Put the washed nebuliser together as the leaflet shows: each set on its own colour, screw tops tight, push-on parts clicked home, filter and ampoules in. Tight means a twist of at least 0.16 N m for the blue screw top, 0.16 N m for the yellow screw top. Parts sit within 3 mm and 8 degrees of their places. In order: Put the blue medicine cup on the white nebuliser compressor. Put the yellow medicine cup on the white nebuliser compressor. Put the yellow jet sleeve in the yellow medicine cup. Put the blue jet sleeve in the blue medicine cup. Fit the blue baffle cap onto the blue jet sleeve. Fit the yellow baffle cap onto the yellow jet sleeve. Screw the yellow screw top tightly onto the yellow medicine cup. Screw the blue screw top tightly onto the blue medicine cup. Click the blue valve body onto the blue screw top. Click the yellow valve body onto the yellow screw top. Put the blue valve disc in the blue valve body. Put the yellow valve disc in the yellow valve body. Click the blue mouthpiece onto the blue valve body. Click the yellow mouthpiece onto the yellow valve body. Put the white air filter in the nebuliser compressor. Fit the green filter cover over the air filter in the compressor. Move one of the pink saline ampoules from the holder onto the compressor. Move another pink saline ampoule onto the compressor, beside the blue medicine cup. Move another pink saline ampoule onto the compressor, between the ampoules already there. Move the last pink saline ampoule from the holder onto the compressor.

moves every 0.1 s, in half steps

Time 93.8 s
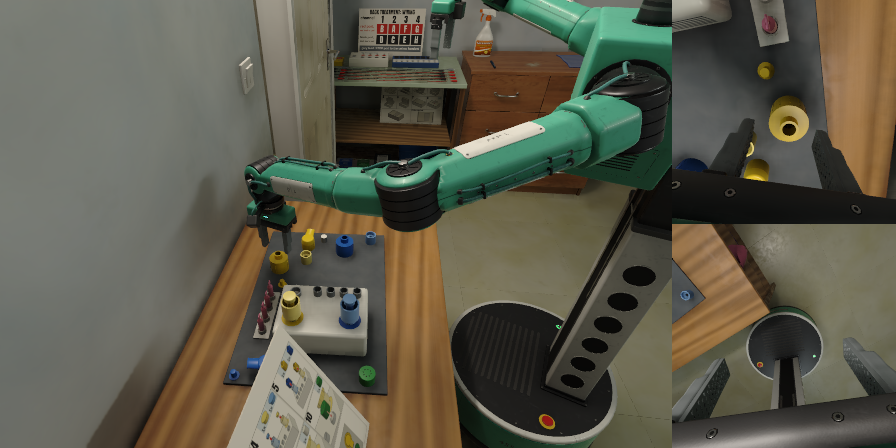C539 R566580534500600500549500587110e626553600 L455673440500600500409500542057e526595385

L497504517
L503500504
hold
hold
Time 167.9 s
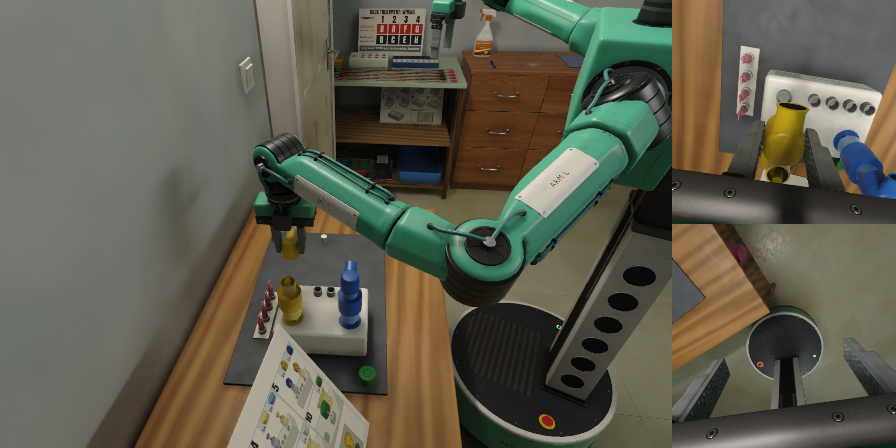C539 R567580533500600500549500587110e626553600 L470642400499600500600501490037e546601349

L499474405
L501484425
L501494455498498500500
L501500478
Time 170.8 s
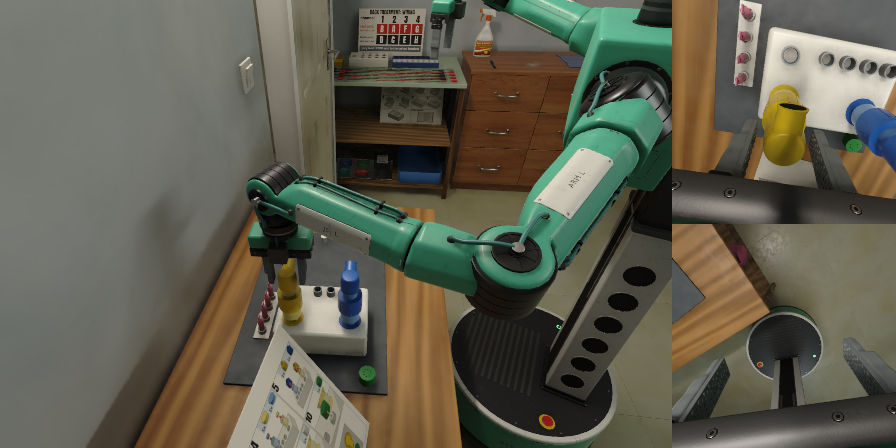C539 R567580533500600500549500587110e626553600 L470648386500600500600500492046e551598341

hold
L502492500
L502460500
L503428504
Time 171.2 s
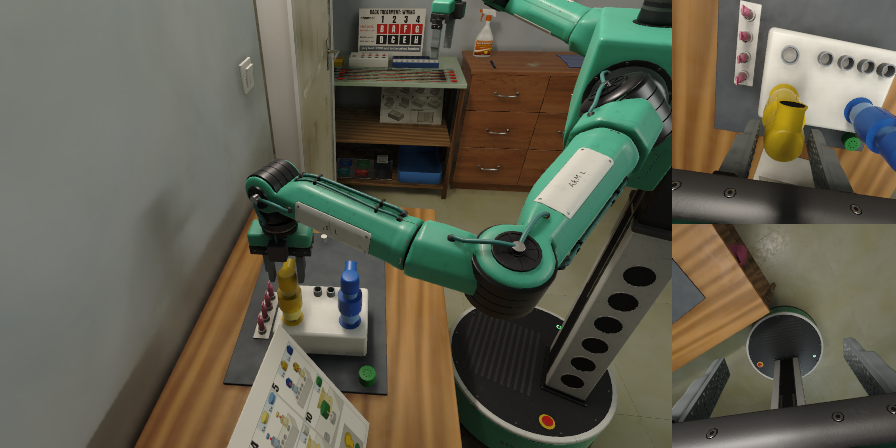C539 R566580533500600500549500587110e626553600 L470644386500600500600500492046e551597341

L507424519498498500500
L510444541496498501500
L515478573492496499500e468512539
L518508600488494500493
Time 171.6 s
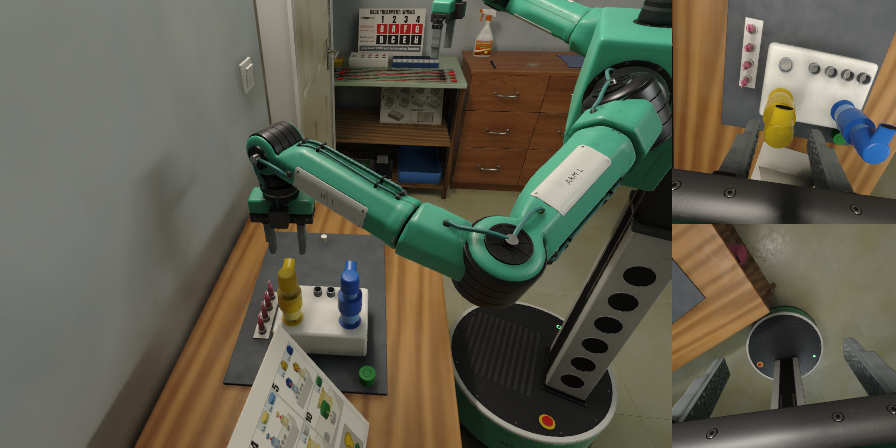C539 R567580533500600500549500587110e626553600 L471633392499600498600500493046e547597345

L519528612486494500500
L521540612486494500496
L523546608488494502500
L522552606488494502496e463524575
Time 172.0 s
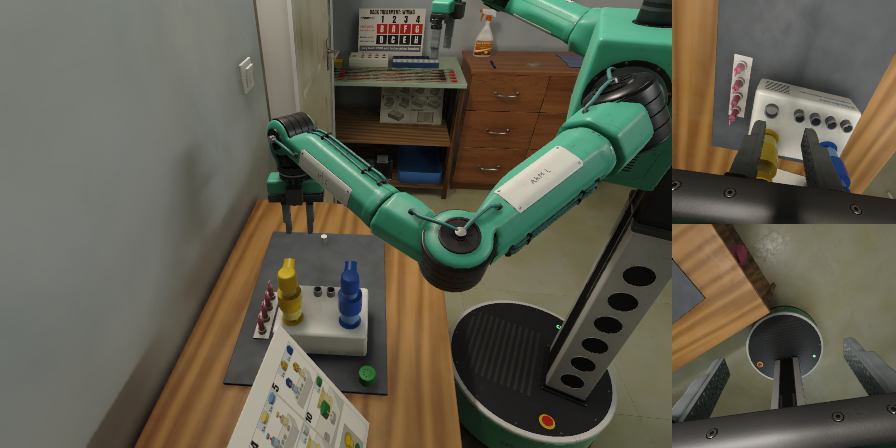C539 R566580534500600500549500587110e626553600 L475642418500599487600500498035e539605360

L522556606488494500500e464518580
L520554604488494500495e465520588
L520558604488496500500e470526594
L522560602488494500500
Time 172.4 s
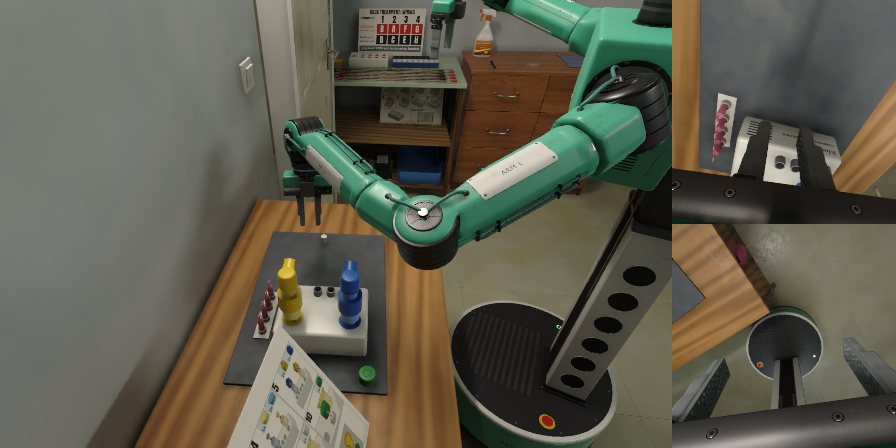C539 R567580533500600500549500587110e626553600 L479654440501597478600500503026e532609377

L522560602488494500500
L521560598490496500500
L520556592490496502500
L516550578490496502500
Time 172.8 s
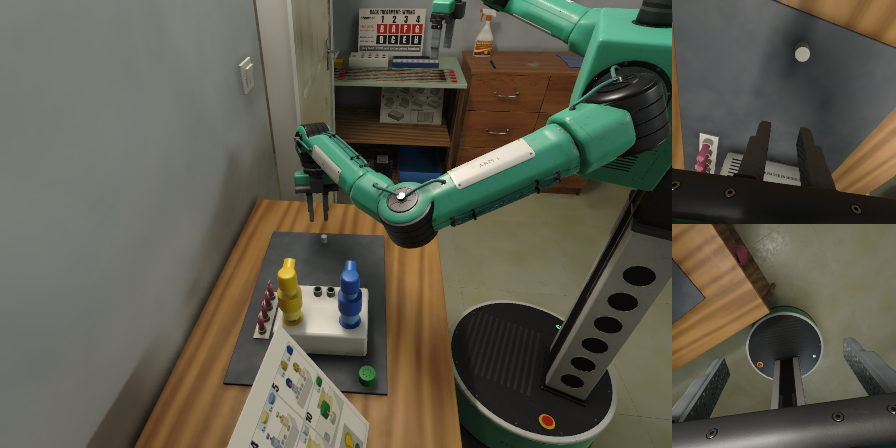C539 R567580534500600500549500587110e626553600 L482667461502595470600500507026e530616398

L513536557494496501500
L509520533498498500500
L506508515
L503502504500500500500
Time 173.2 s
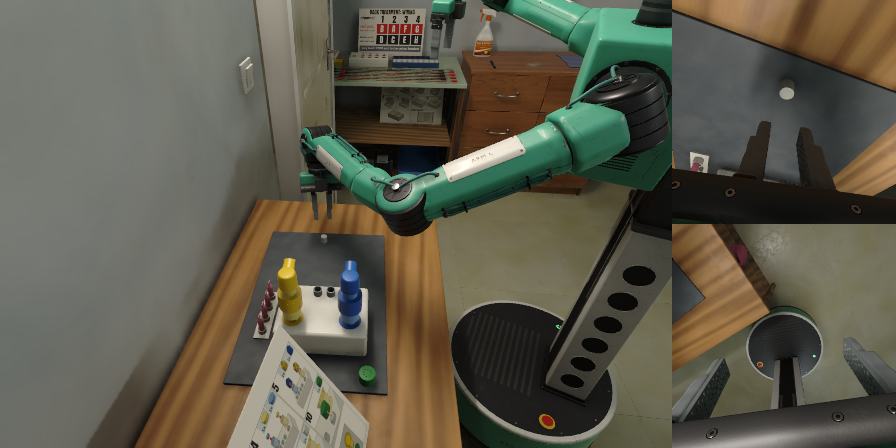C539 R567580534500600500549500587110e626553600 L484673470503594466600500508026e530619408

hold
hold
L502526498
L501554494
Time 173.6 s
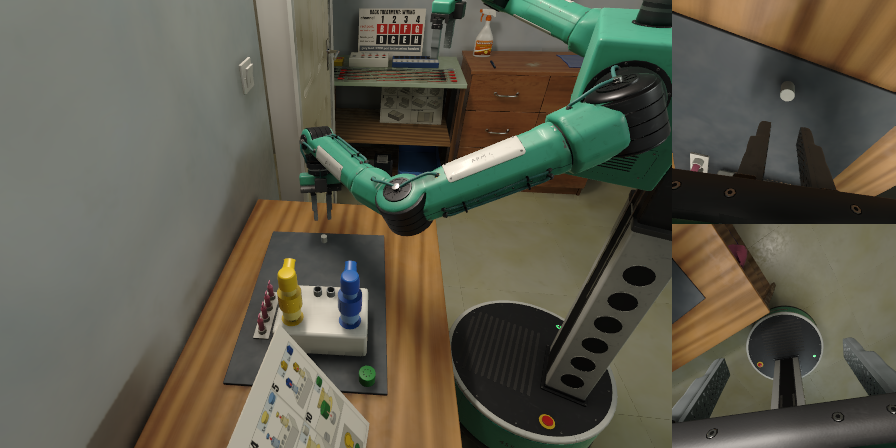C539 R567580534500600500549500587110e626553600 L484675470503594467600500508026e530619409

L501562494498502500500
L500550498
L502540500
L504528499
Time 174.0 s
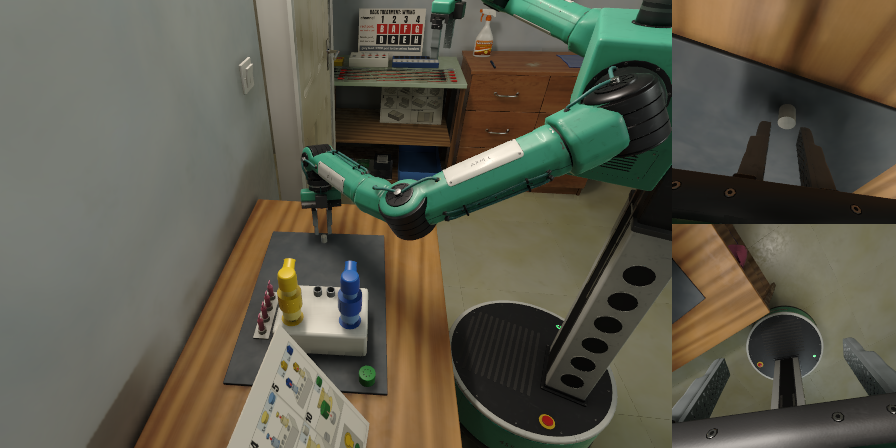C539 R567580534500600500549500587110e626553600 L484687469503594465600500508026e533623411

L502514500
L502508500500500502488
hold
hold
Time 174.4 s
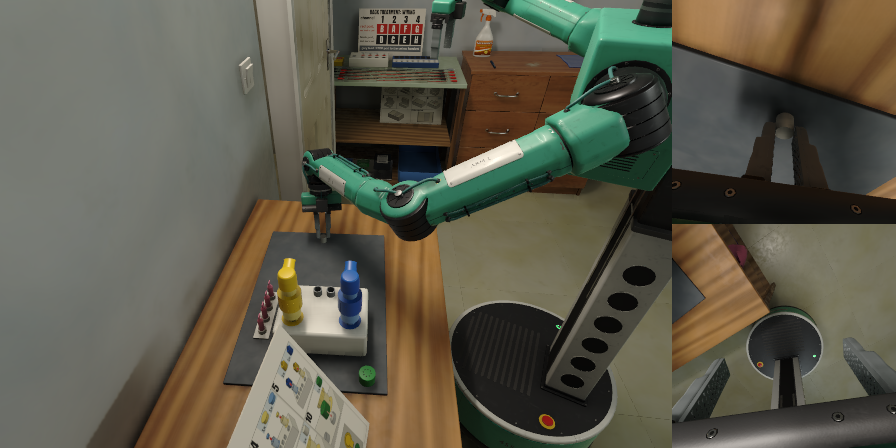C539 R567580534500600500549500587110e626553600 L484690469502594466600501508017e533624411

hold
L502498498
L502488498
L501474494
L498458472
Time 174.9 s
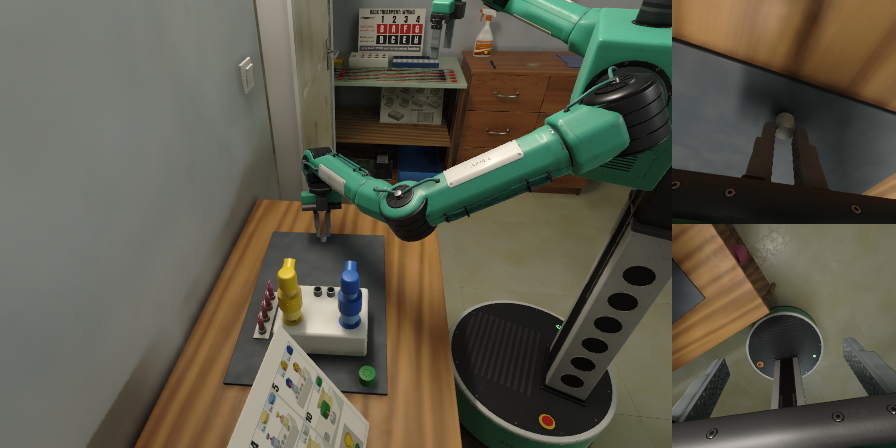C539 R567580534500600500549500587110e626553600 L483688469502594466600501508017e533624410

L491448441e488474447
L485448413
L480454398500498498500
L479462390
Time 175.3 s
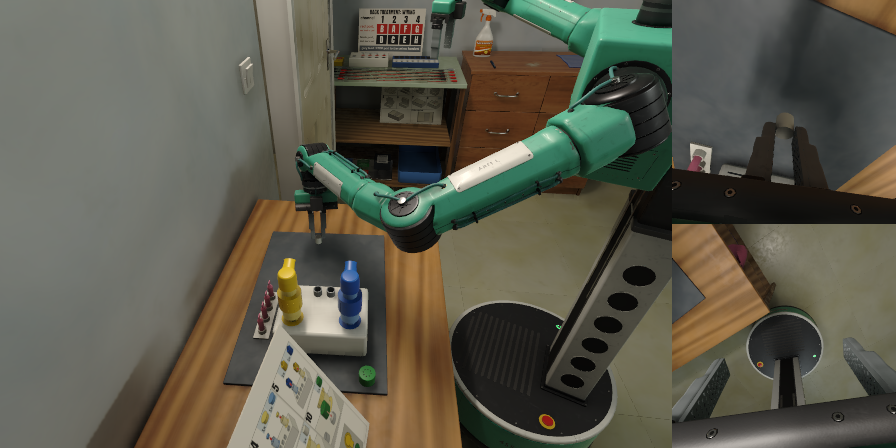C539 R567580533500600500549500587110e626553600 L480677452502594466600501508017e531618394

L479464390
L481466388
L481466388
L481468388500498500500
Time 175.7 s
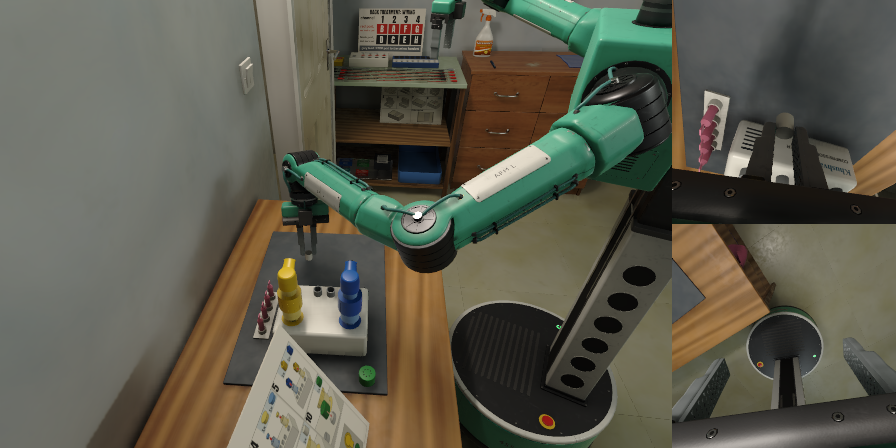C539 R567580533500600500549500587110e626553600 L476670429503594466600500508017e534613376

L481470390
L482474400e516470445
L485478413e513470455
L489482439
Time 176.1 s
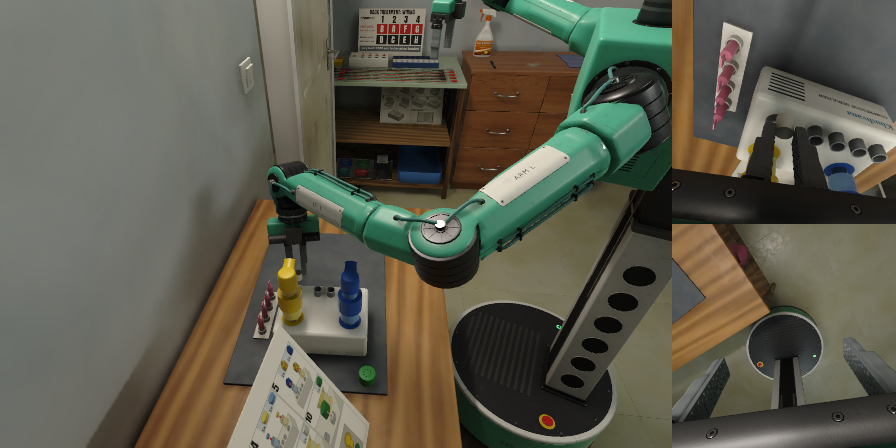C539 R567580533500600500549500587110e626553600 L472666409503594466600500509017e538606363

L494488462
L499494482
hold
L502498500
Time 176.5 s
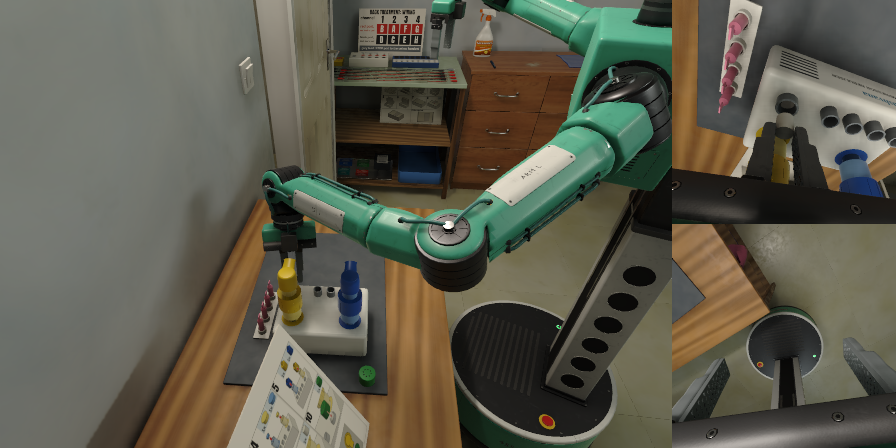C539 R567580533500600500549500587110e626553600 L470664401503594466600500509017e539605360

hold
hold
hold
L502478502
L505462505
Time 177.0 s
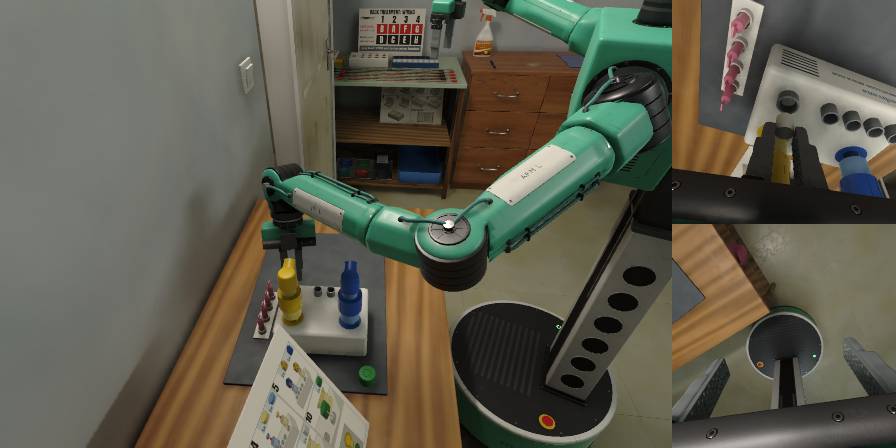C539 R567580533500600500549500587110e626553600 L470663402503594466600500509017e539604360

L509478529
L513512559
L517540582
L518558590
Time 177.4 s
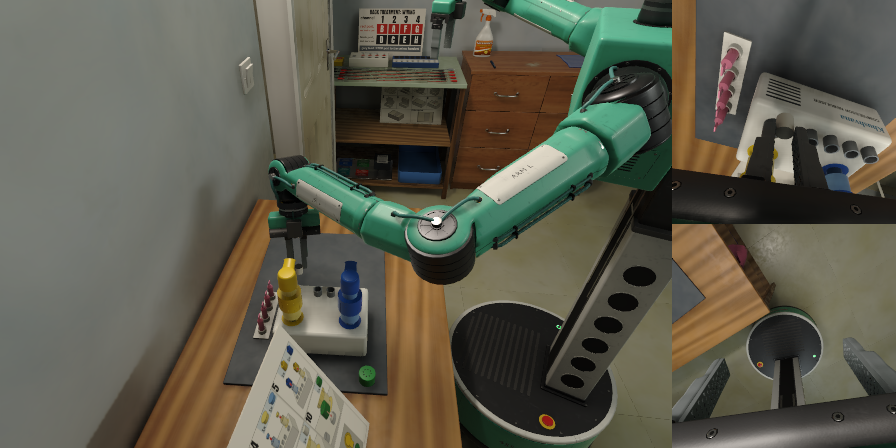C539 R567580533500600500549500587110e626553600 L472666415503594466600500509017e537607366

L520566590
L519566586
L518558574
L513548559
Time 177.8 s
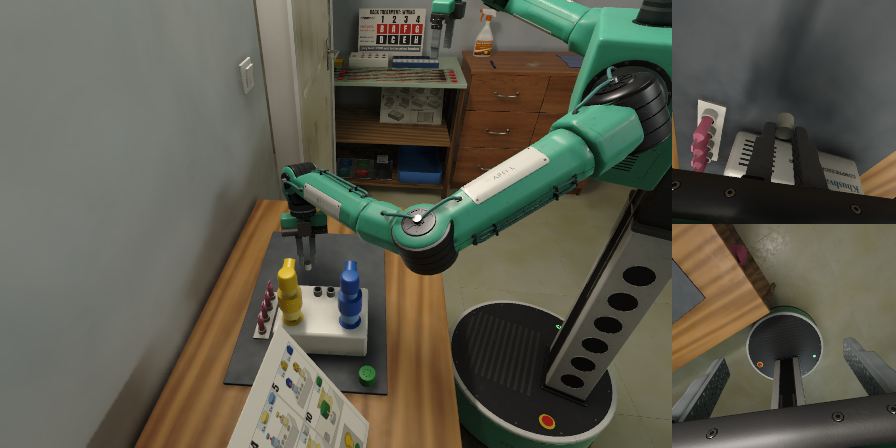C539 R567580533500600500549500587110e626553600 L475680432503594466600500509017e534616379

L510534537
L505520519
L503508508
hold
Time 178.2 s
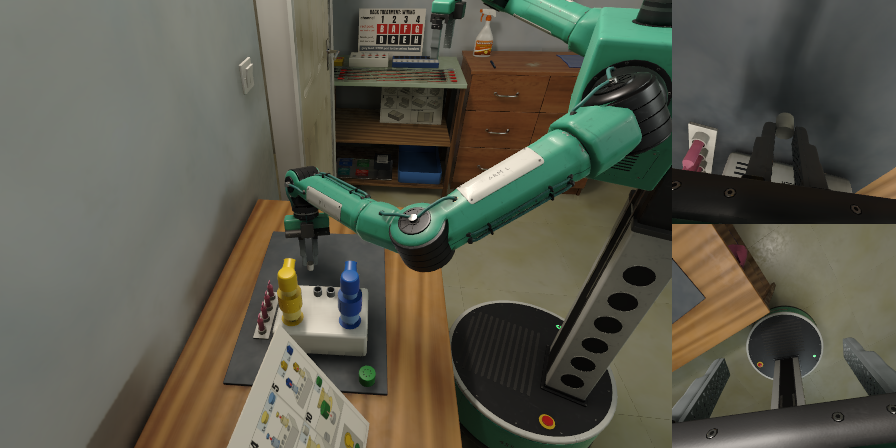C539 R567580533500600500549500587110e626553600 L476684436503594466600500509017e534619384

hold
hold
L502508500498500500500
L502518500
L504522501
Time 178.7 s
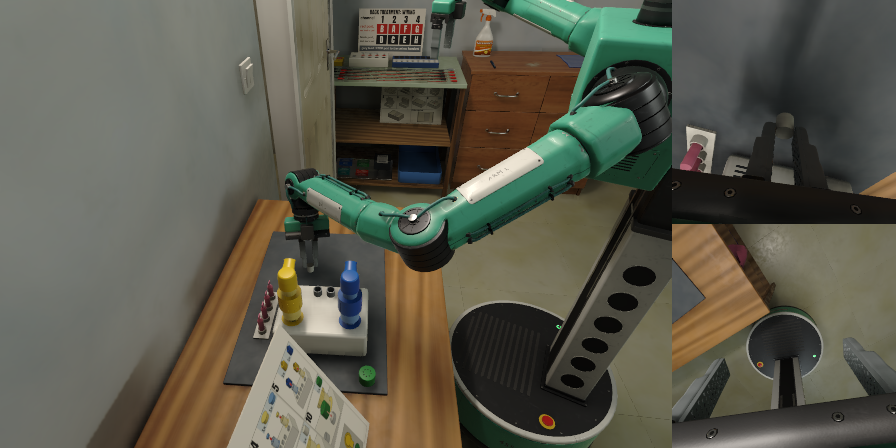C539 R567580533500600500549500587110e626553600 L476686435503594465600500509017e534620385

L504518501
L502512502
L502506500
hold
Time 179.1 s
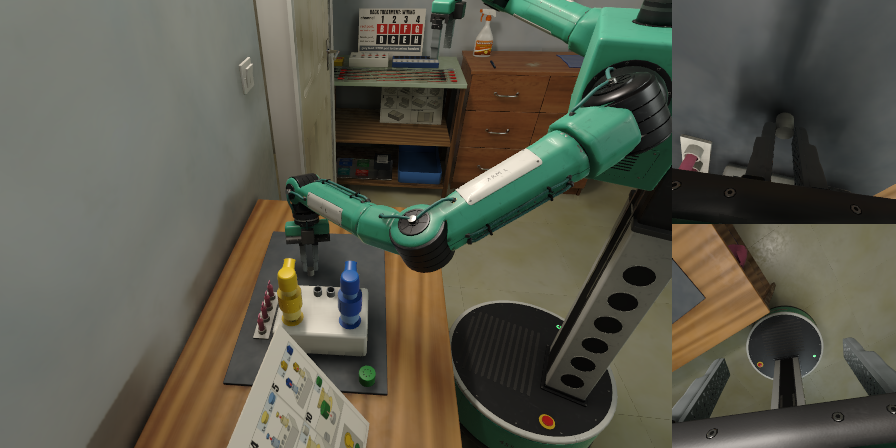C539 R567580533500600500549500587110e626553600 L476689436503594465600500509017e535621386

hold
hold
L502498500500500500515
L502498500500500500513
hold
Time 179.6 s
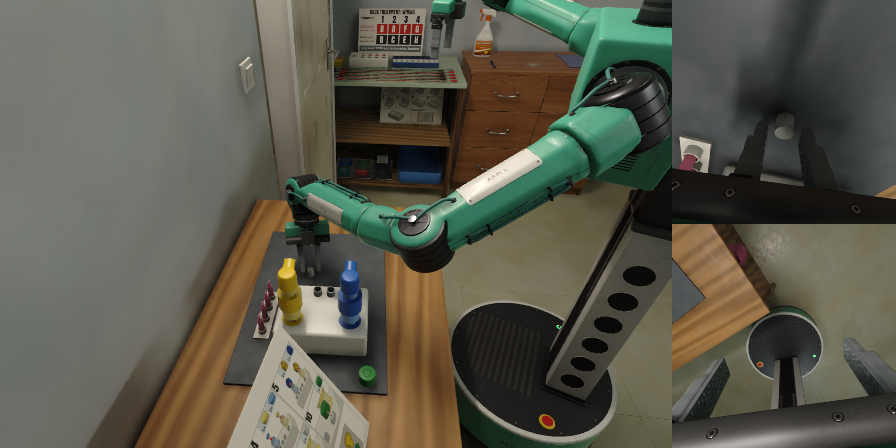C539 R567580533500600500549500587110e626553600 L476690435503594465600500509030e535621386

hold
L502480502
L502448500e489476494
L502430500500500500496
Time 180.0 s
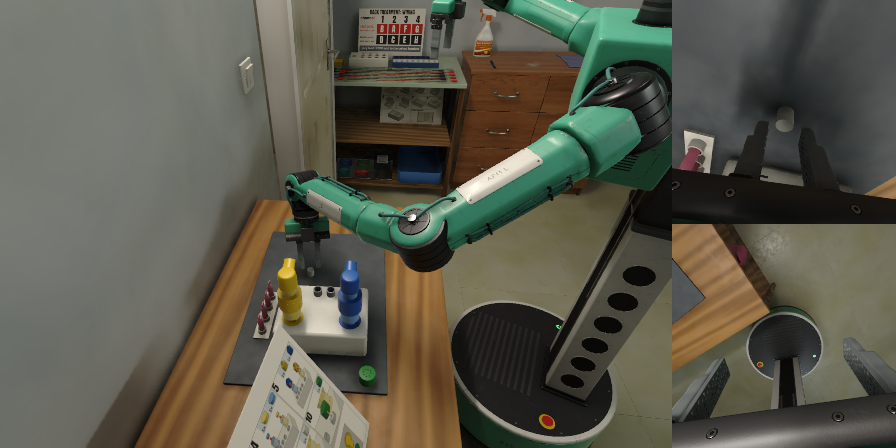C539 R567580533500600500549500587110e626553600 L476685435503594465600500509030e534619385

L502436500
L502452500502500500500
L502466500
L502480500
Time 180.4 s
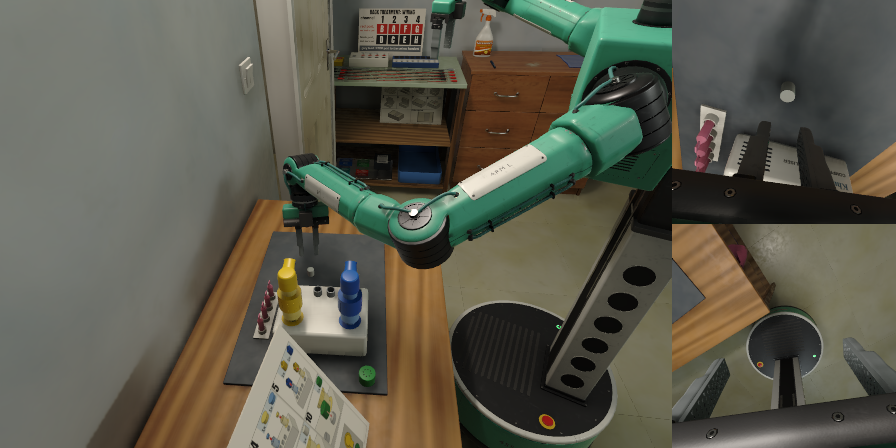C539 R567580533500600500549500587110e626553600 L476675435503594466600500509026e533615382

hold
L502496500
hold
hold
L502526500
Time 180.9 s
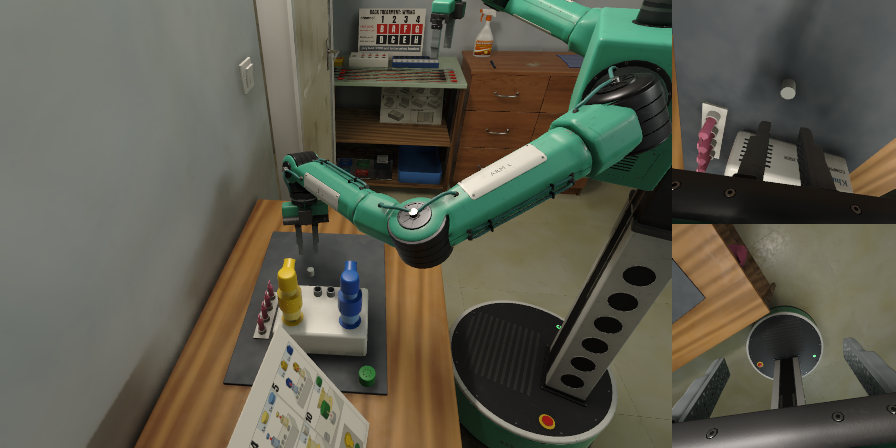C539 R567580533500600500549500587110e626553600 L476674435503594466600500509026e533615382

L502554500
L504560499
L502550502
L504538501
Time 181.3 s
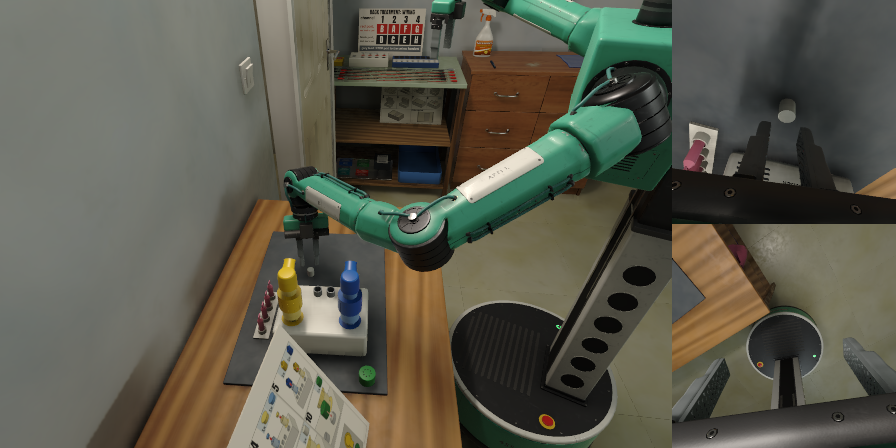C539 R567580533500600500549500587110e626553600 L476684435503594466600500509026e534619384

L504526499
L502514500
L502506502500500502488
L502502502
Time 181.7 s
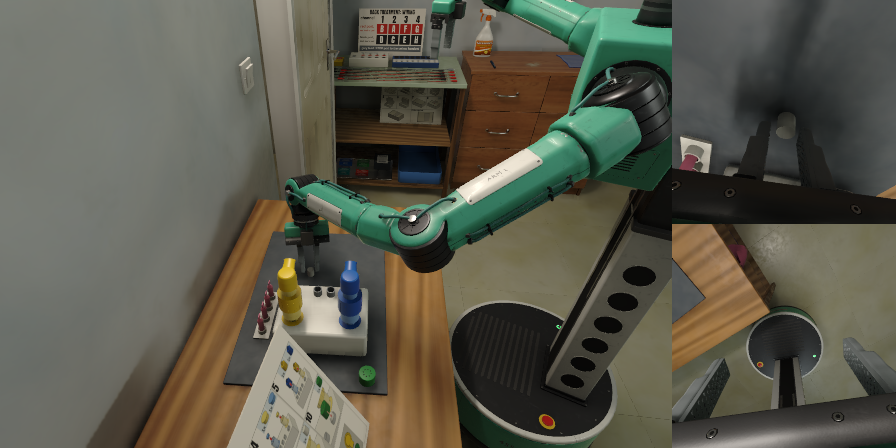C539 R567580533500600500549500587110e626553600 L476690435503594466600500509025e535621385

hold
hold
L502496500
L502486500
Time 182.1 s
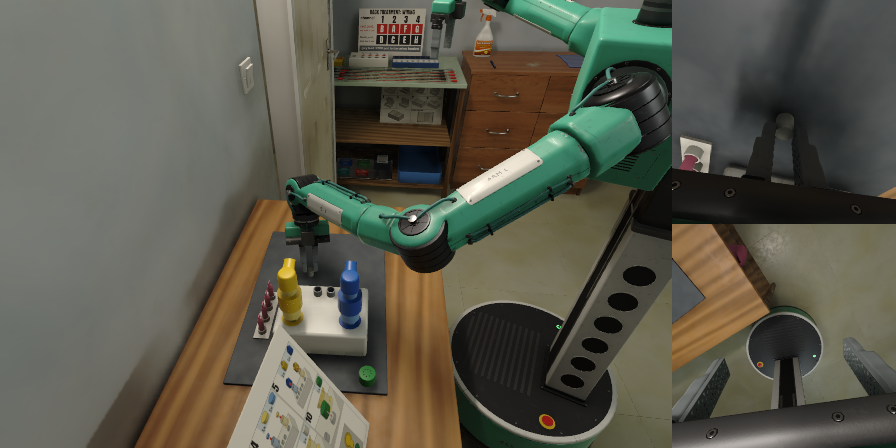C539 R567580533500600500549500587110e626553600 L476690435503594466600500509017e535621385

L502470498
L501434492
L499404480
L495398456
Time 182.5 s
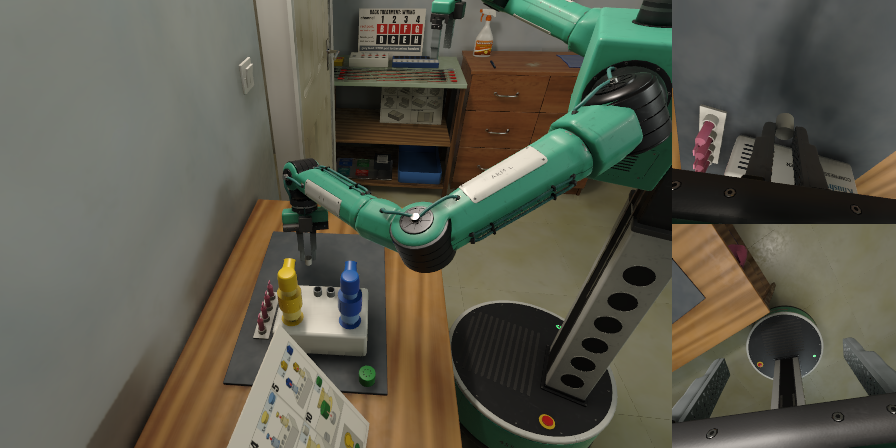C539 R567580533500600500549500587110e626553600 L475675432502594466600501509017e534616381

L492412432
L489440413500498498500e506460444
L485462401
L485482403
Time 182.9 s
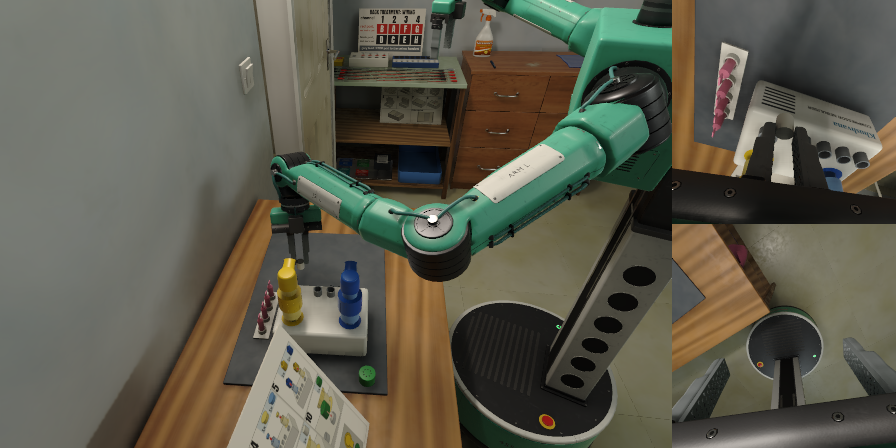C539 R567580533500600500549500587110e626553600 L473664416503594466600500510017e536608368

L489494415
L494502438
L496502462
L500500484
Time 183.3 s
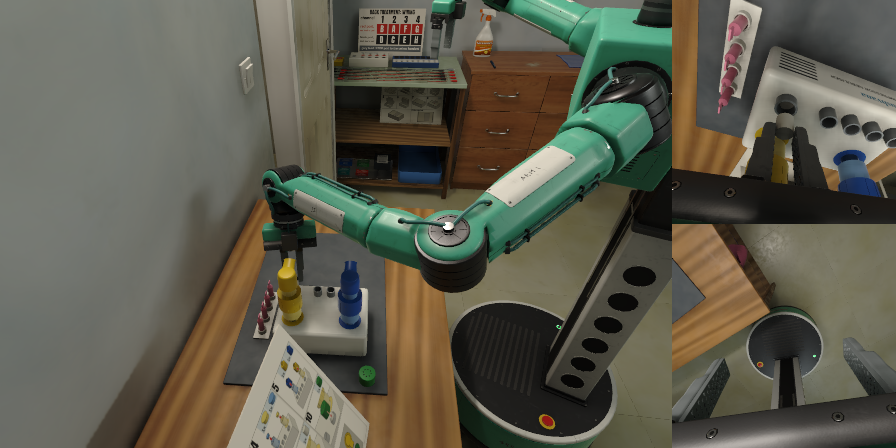C539 R567580533500600500549500587110e626553600 L470664401503594466600500510017e539605360

L501500496
hold
hold
hold
L502476500
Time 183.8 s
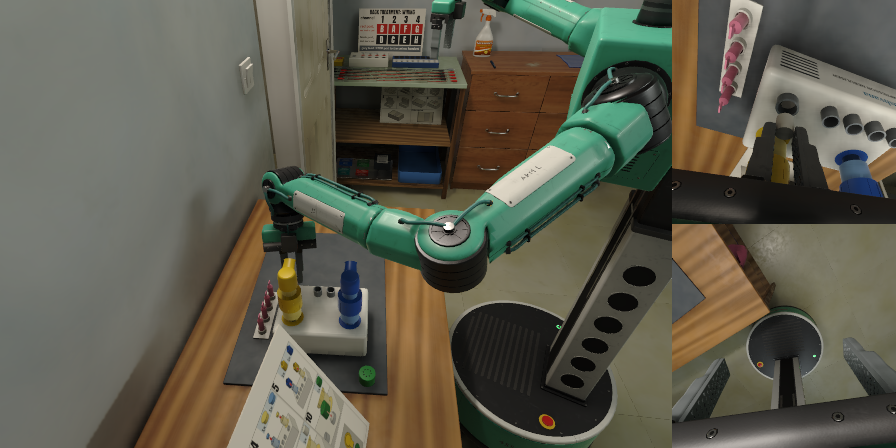C539 R567580533500600500549500587110e626553600 L470664401503594466600500510017e539605360

L503462506
L509480531
L513512559
L516540578
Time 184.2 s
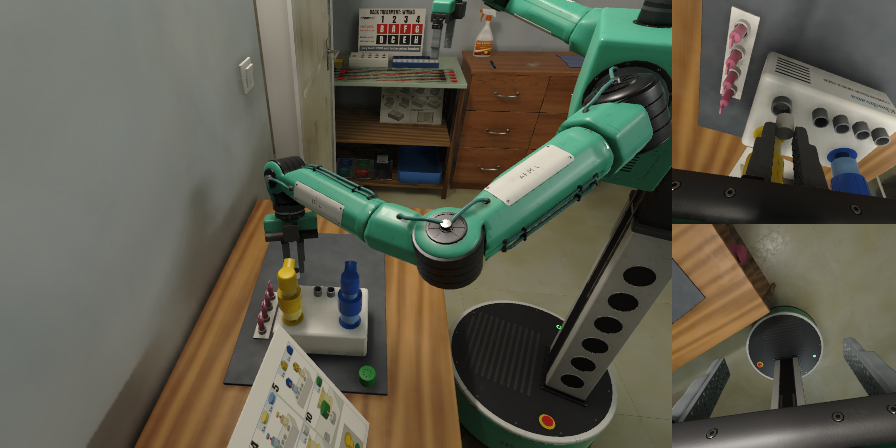C539 R567580533500600500549500587110e626553600 L471662407503594466600500510017e538606363

L518558590
L520566592
L519564586
L515558573e489530562
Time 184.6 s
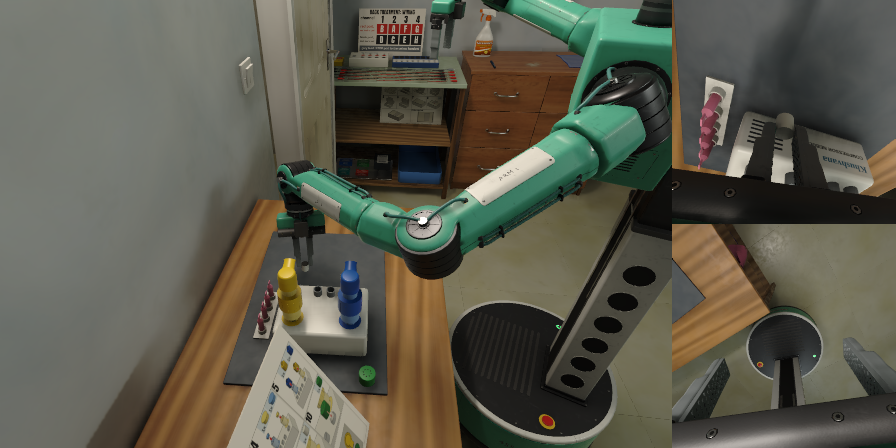C539 R566580533500600500549500587110e626553600 L475675426504594466600500510017e535614376

L513550559
L510534537
L507520519
L505508507
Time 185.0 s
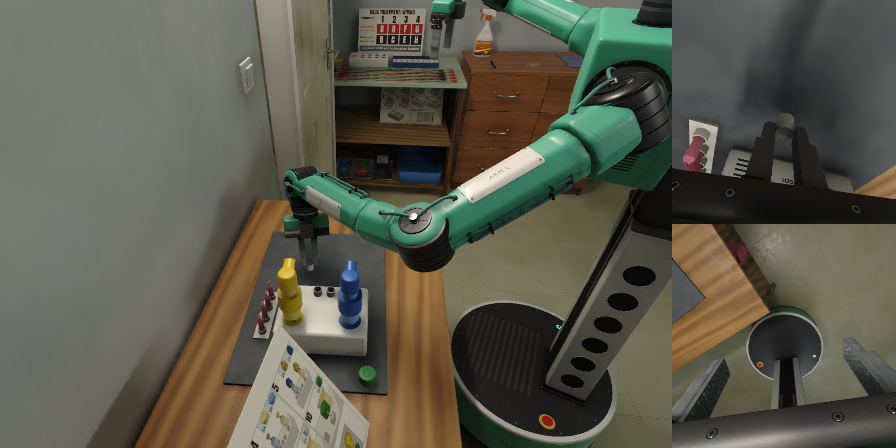C539 R567580533500600500549500587110e626553600 L476684435503594466600500510017e534618383

hold
L502498500
hold
hold
L502506500498500500500
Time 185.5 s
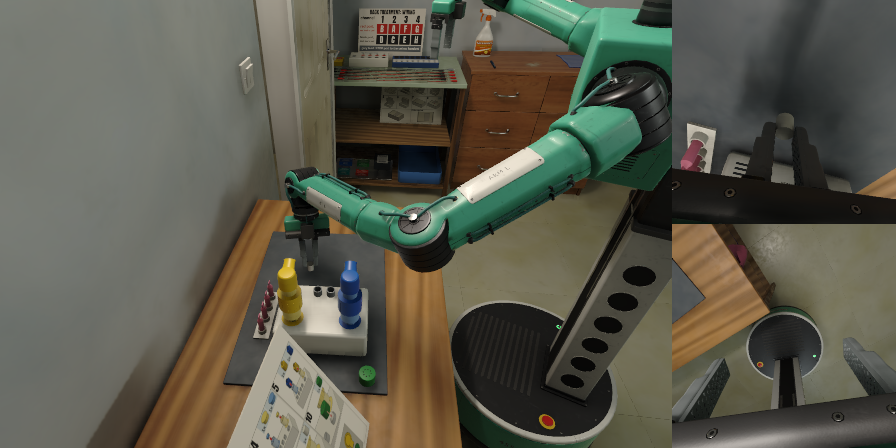C539 R567580533500600500549500587110e626553600 L476684435503594466600500510017e534619384

L502516500
L502522500498500500500
L502518500
L502512502
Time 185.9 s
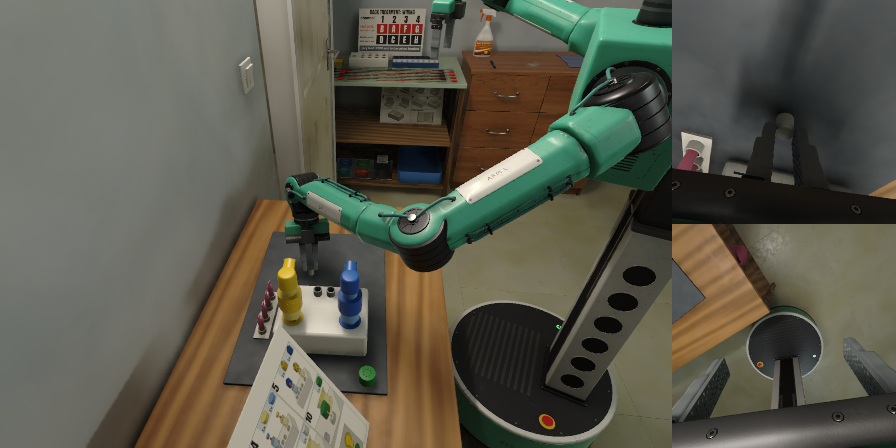C539 R567580533500600500549500587110e626553600 L476689435503594465600500510017e534620385

hold
L504500501
hold
L502498500
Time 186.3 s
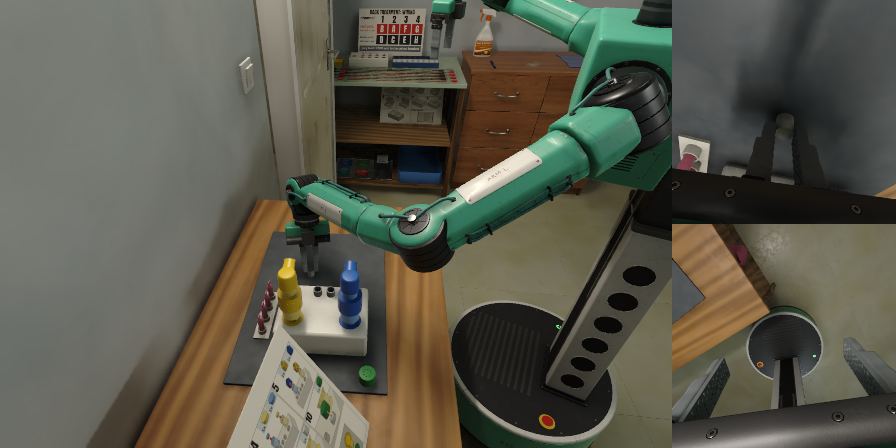C539 R567580533500600500549500587110e626553600 L476690435503594465600500510017e535621386

hold
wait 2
L502498500500500500514
hold
hold
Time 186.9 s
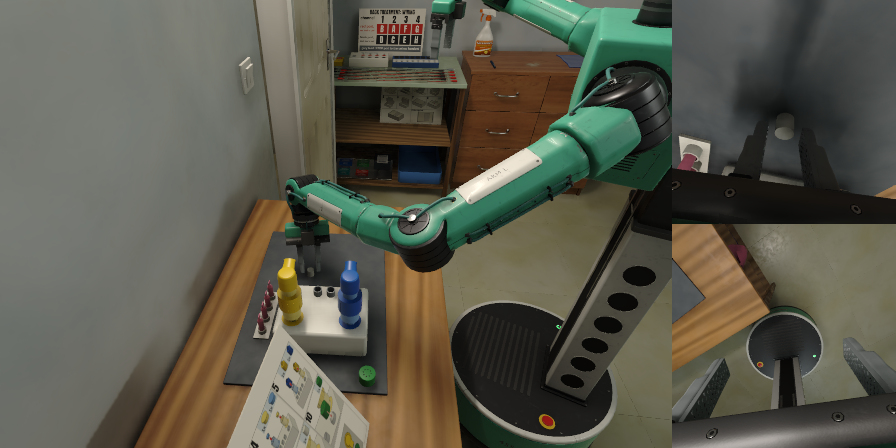C539 R567580533500600500549500587110e626553600 L476690435503594465600500510031e535621386

hold
L504488501
L504472501
L502452500
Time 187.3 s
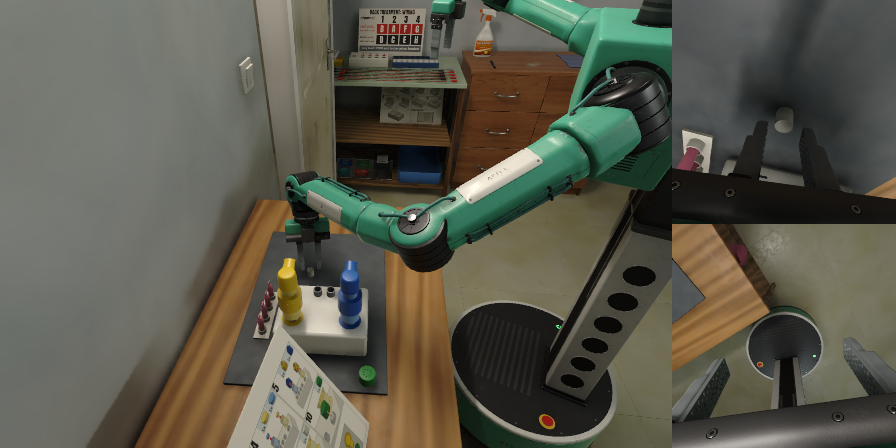C539 R567580533500600500549500587110e626553600 L476686435503594465600500510031e534620385

L500432500
L500432498500500500495
L500448498
L500470500502500500500
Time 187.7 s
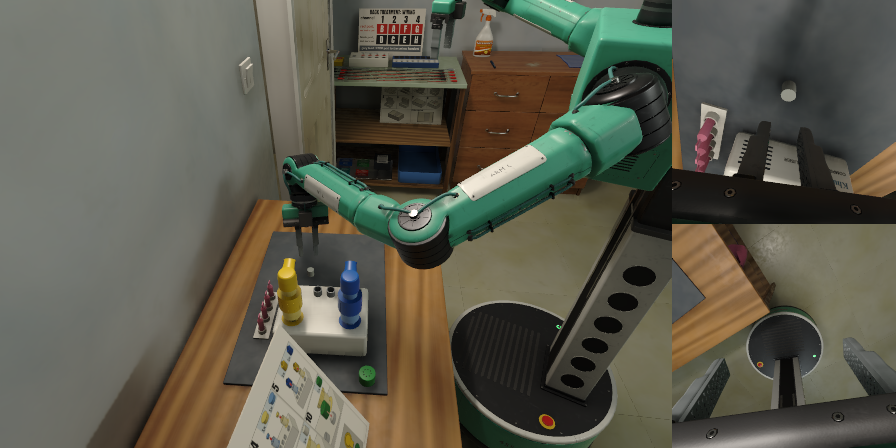C539 R567580533500600500549500587110e626553600 L476674435503594465600500509026e533616383

hold
L502496500
hold
hold
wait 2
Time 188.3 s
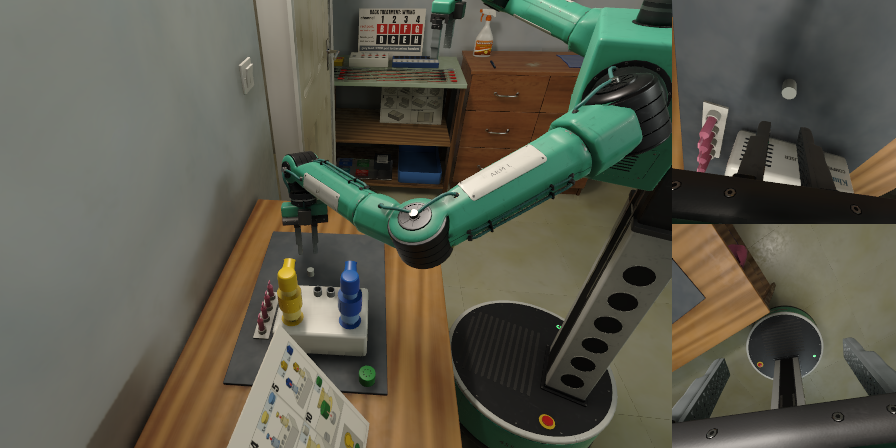C539 R567580533500600500549500587110e626553600 L476674435503594466600500510026e533615382

L504526501
L506554501
L506560499
L502550500500500502500
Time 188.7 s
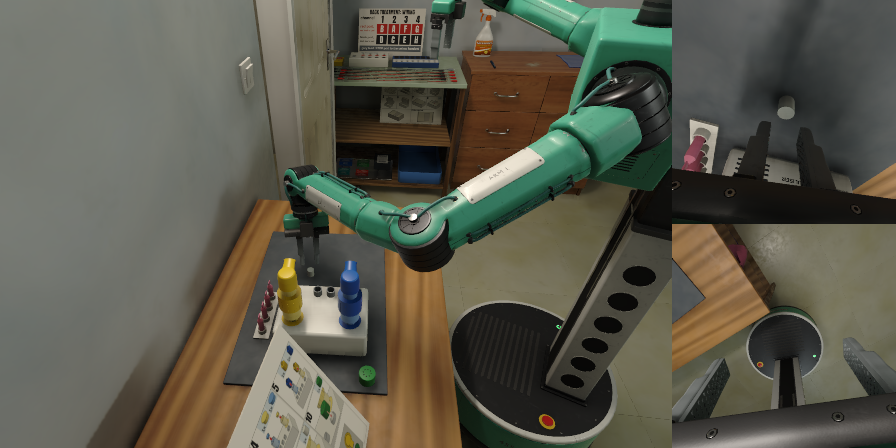C539 R567580533500600500549500587110e626553600 L476684435504594466600500510026e534619384

L502538502
L502526502
L502514500
L502506500500500500488
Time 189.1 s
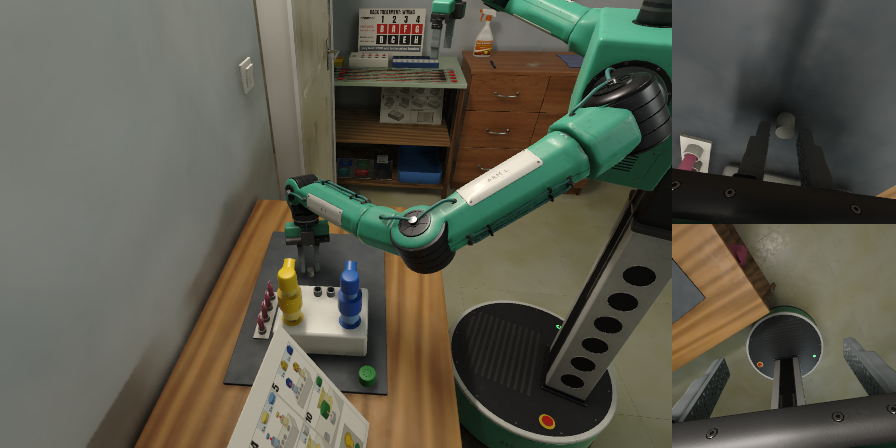C539 R567580533500600500549500587110e626553600 L476690435503594466600500510024e535621385

hold
hold
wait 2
L502488500e494490503
L504470499
